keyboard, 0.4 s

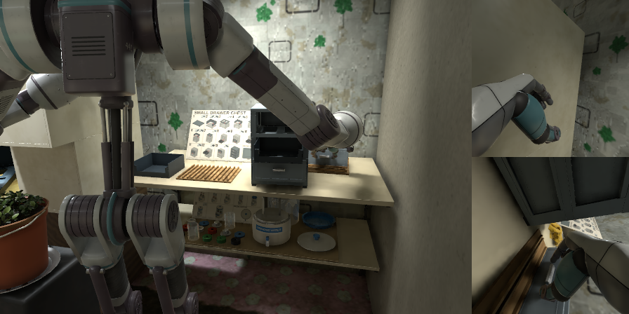R 426 433 1539, 22 73 65, -95 1 31, 40, tips 21 17 154, 21 99 155, 8 55 92. L -560 37 1516, 15 60 78, 70 49 -51, 56, tips 22 -20 153, 30 -96 155, 6 -96 154. Base. Camera 1253, -1 27 96, 100 3 0

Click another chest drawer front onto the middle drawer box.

R> x20 thumb 0 13 0 index 1 -13 0
